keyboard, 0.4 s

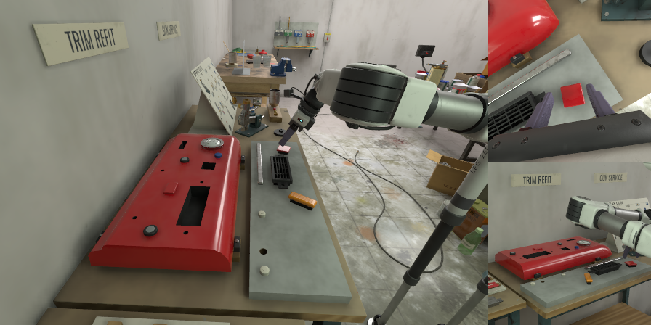R 154 358 779, -44 88 16, 35 0 94, 59. Base. Camera 1275, 1 51 86, 100 -3 0

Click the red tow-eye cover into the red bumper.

> f16 w1
